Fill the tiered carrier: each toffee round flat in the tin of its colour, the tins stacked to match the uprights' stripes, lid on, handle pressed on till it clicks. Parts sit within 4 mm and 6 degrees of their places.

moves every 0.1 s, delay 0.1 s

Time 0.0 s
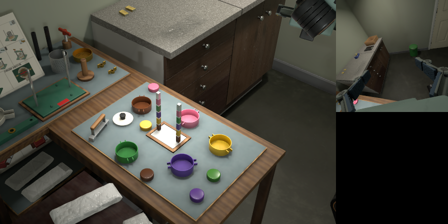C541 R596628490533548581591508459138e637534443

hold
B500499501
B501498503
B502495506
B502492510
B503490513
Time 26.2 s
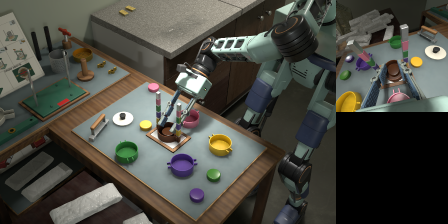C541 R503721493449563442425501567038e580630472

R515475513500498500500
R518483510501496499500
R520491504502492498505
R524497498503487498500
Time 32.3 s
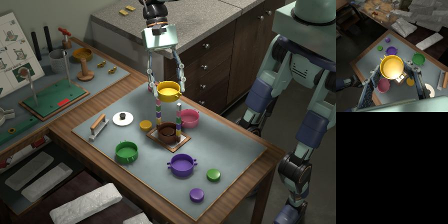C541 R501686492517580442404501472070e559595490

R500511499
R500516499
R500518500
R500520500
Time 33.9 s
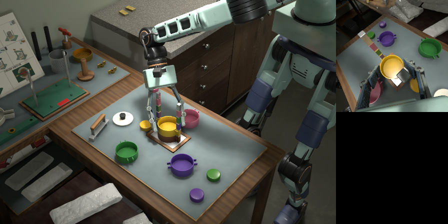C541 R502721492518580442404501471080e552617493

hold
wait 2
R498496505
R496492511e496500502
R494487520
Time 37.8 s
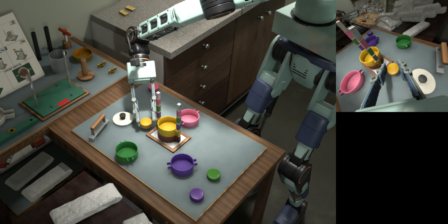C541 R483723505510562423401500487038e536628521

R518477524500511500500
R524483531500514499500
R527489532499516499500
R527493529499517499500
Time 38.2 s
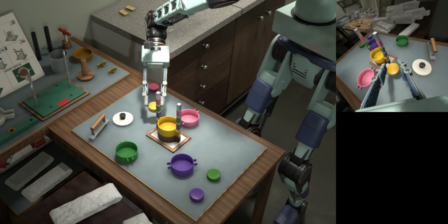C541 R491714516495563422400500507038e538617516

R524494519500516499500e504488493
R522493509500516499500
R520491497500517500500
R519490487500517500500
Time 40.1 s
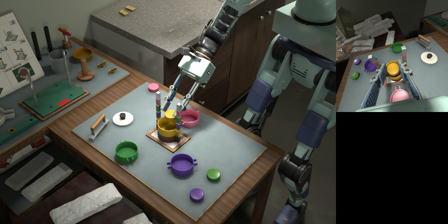C541 R505707495449563442425501566038e561590490

R496512495
R496517495
R496517495
R497514498
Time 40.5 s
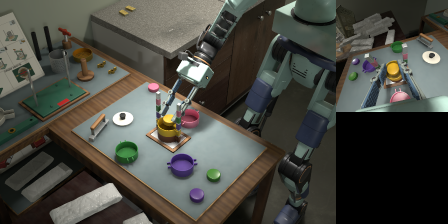C541 R504712493449563441425501566038e560594490

R499509499
R500505500
R500502500500500500510
R500501500500500500503
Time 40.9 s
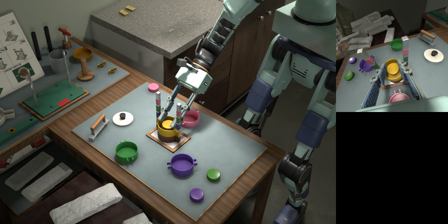C541 R503717492449563442425501566038e559598489

hold
hold
hold
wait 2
R500500500500500500497
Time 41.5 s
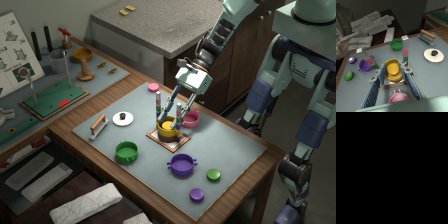C541 R503717492449563442425501566041e559598489

hold
hold
hold
R500496501
R500490501
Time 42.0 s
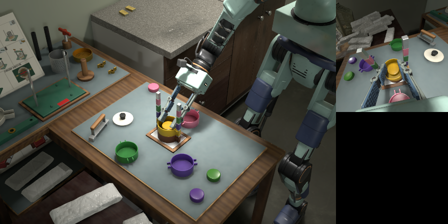C541 R503717492449563442425501566038e559598489

R503483503
R509476509
R515476512
R519482511500500500500
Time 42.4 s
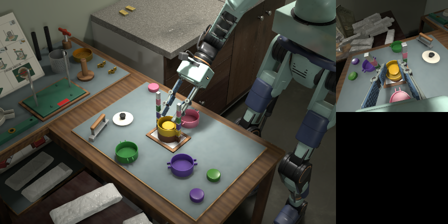C541 R505710494449563442425501566038e560592490

R526491503501501499500
R535499493502503498500
R541507484503504498516
R543512477503504497500
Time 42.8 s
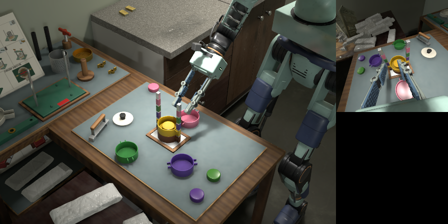C541 R516705496449565444427500568038e566586487

R537515473503504497528
R527515469503504497500
R513515465503504496517e527490490
R497514463504505496500e519488497
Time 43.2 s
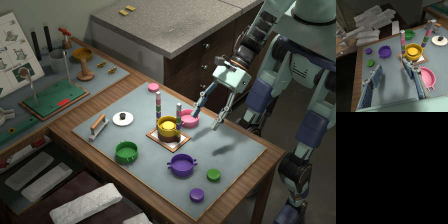C541 R531710486448569450431500572070e581585478

R482511463504505496500e510490501
R471509464503504496500
R468506469502503496507
R471505475502503497500
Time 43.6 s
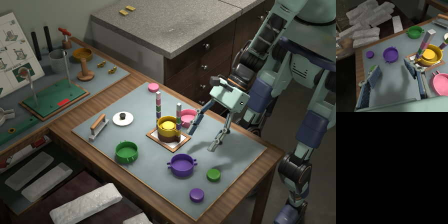C541 R526716468449575458437500577082e586581477

R478503482502502498500
R487502490501501499500
R493501495
R497501498
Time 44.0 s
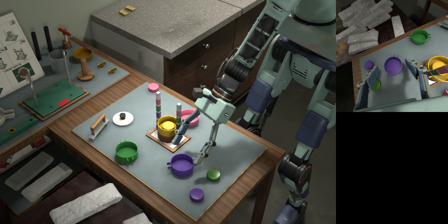C541 R516718459450578461439500579089e583581479

R498500499
hold
hold
hold
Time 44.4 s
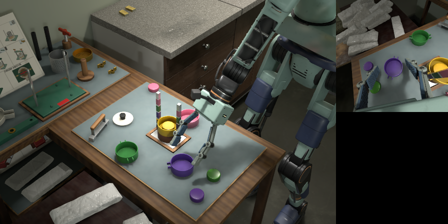C541 R515718459450578461439501579089e582582479

R499506499
R498513498
R497520497
R497523497
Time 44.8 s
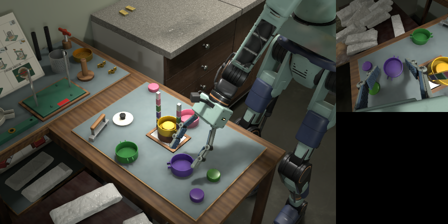C541 R515721458450578461439500579089e582584478

R498519498
R498512499500500500478
R499506500
hold
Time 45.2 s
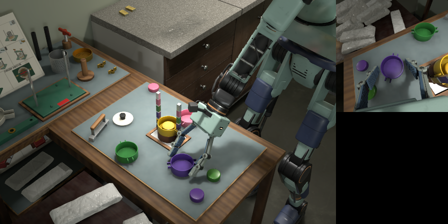C541 R513729458450578461439500579087e580592475

hold
R500500500
hold
R500500500500500500496
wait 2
R500494500e499492503
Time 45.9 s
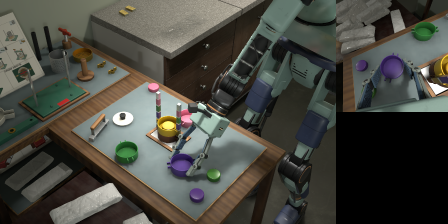C541 R513730458450578461439501579071e580593475

R500486500500501500500e501485505
R499474502500503500500e506474507
R499464504500506500500e512465509
R498456507500510500500
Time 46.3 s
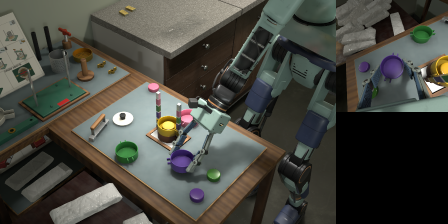C541 R513725458450578462440501580071e581587477

R497453509500514500500
R497454510500516500500
R496456511501517500500
R495459513501518501500
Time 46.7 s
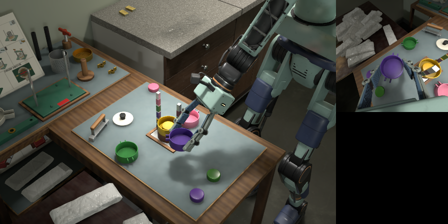C541 R512706461444578471454501589071e591570482

R495463515500518501500
R494467517500518501500
R493472521500518500500
R492478525500517500500
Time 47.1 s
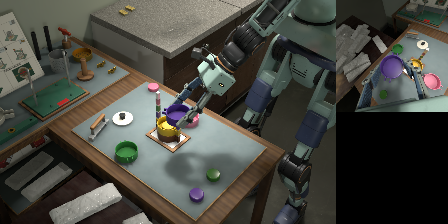C541 R510687468438578489483500598071e605561484

R491484529500517501500
R489492534501517501500
R489500535501516500500
R491509529500513500500
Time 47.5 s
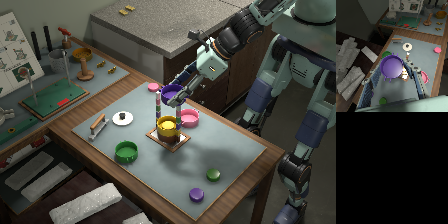C541 R506679481437577506509500600071e611561483

R493514522500509500500
R496513511
R499509504501501500500
R500504501
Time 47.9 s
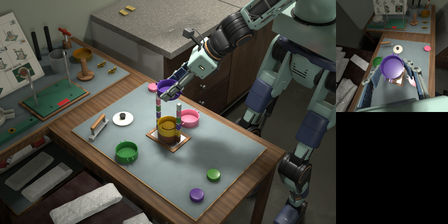C541 R503684490439578514523500597071e607566479

R500502500500500500500
hold
hold
hold
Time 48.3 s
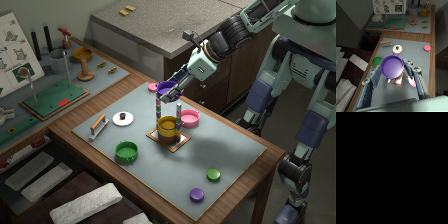C541 R503686491439578515523500597071e607567479

R500506499
R500513499
R500517500
R501520500
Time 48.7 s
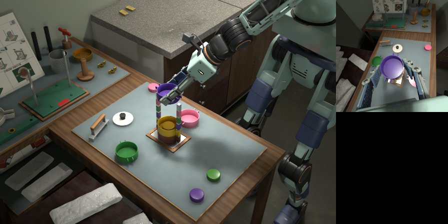C541 R503687491439578515523499597071e606569478

R501522500
R500525500
R500531500
R500535500
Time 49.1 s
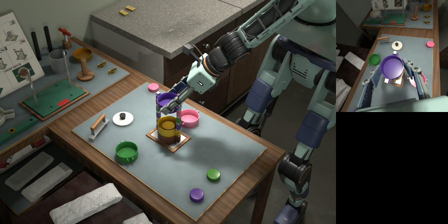C541 R503697491439578515523499597071e603576474

R500531500
R500524499
R501516500
R500511500499500500510e494507499
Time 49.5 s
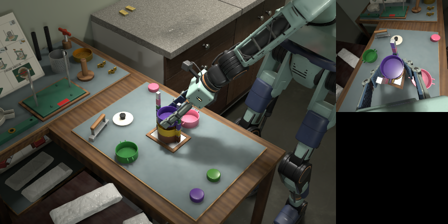C541 R503712491439578515523499597071e599587470

R500505500499500500509e495501501
Re498499501
hold
hold
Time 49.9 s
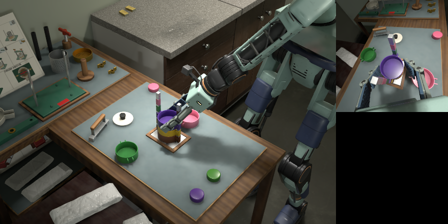C541 R503715491439578515523500597080e598589470

hold
R506496498
R514492496
R526486492500499500500
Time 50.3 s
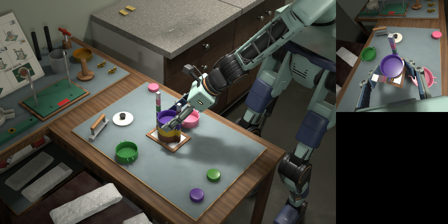C541 R505714490439578514523500597080e599588470

R535483489501497501500
R539487481501492502500
R538494474500488502500e540492500
R533501471500484503500e529497501
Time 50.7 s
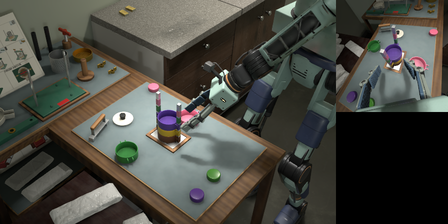C541 R520708484436577509514500599080e615583469

R525507471501482503493e521503499
R518510471500482503500e512508497
R513510470499481503500e505509496
R509510469499481503500e499509496
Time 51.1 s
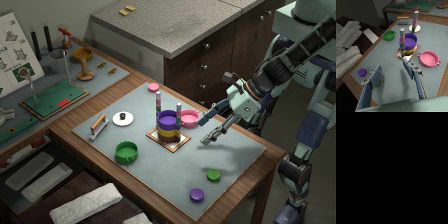C541 R530710472433574494491500600073e625584469

R505510469499481503500e494511496
R500509468499481503500e488511496
R497509468499481503500
R494509467498481503500
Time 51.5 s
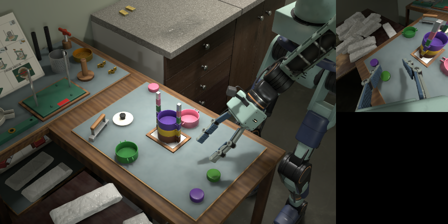C541 R532714457434570472460500592073e623589467

R492508467498482503500
R489508468498482502500
R488508468498482502495
R489507471498483502500
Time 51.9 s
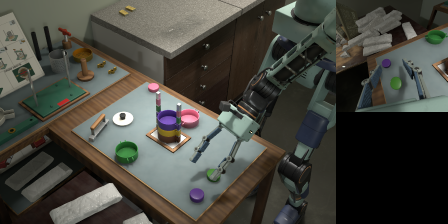C541 R528718442442566452436500577073e615596465

R491505476498486502500
R494504484498490501500
R497502490499494500500
R498501495499497500500
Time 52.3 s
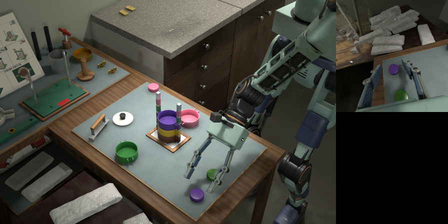C541 R525721434450564441424500565068e607602464

hold
hold
hold
R499507498
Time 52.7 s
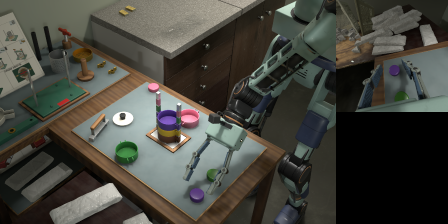C541 R524721432452563440422501563068e605602464

R498514497
R498514498e495512499
R498511499500500501468e497510499
R499507499
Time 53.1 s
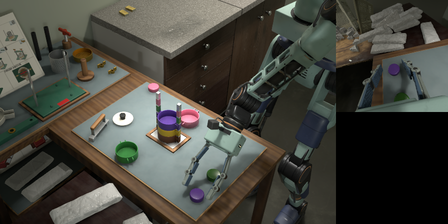C541 R524726431452563439422501563068e604606464

R500504499
R500501499
hold
hold
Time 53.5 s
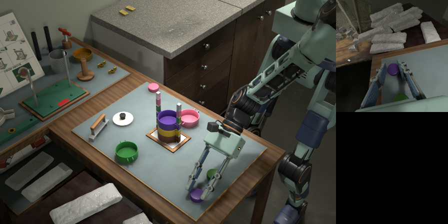C541 R523727431451563439422500563038e604609464

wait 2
R500493501
R500485503
R501475513
R503471526
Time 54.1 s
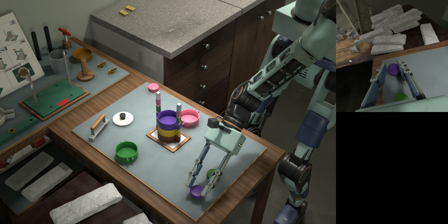C541 R524723432451563439422500563038e604606464

R505473538500501500500
R506478546
R505482550500501500500
R505485552e486492505
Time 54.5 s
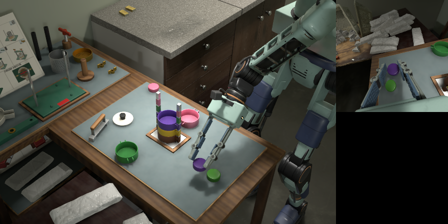C541 R526712450451563440423500563038e605596466

R504487553
R502487552500501500500
R498487553
R493487552500501500500
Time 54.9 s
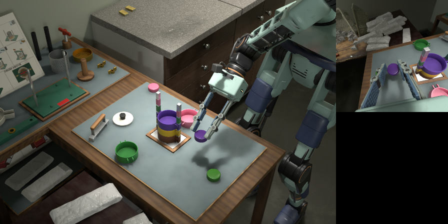C541 R527706470450563441424500564038e598593468

R486488550
R480488547500501500500
R473490538
R467492526
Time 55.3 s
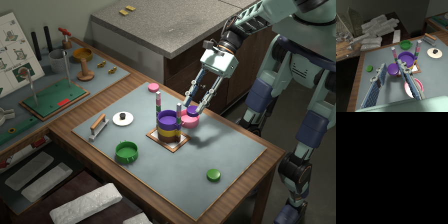C541 R520700494449563442425500566038e583597473

R467499509500501500500
R470503496
R479504491
R488503491
